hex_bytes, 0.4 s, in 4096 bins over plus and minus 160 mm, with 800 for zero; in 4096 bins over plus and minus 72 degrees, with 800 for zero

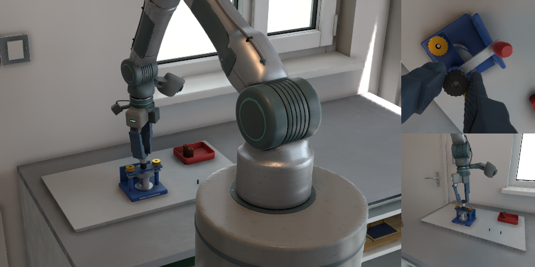R -145 836 1658, 3 100 8, 34 -9 94, 26. Base. Camera 977, 1 43 90, 100 -1 0

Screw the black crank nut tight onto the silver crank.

89A7C47FA80687229F8AA800800800
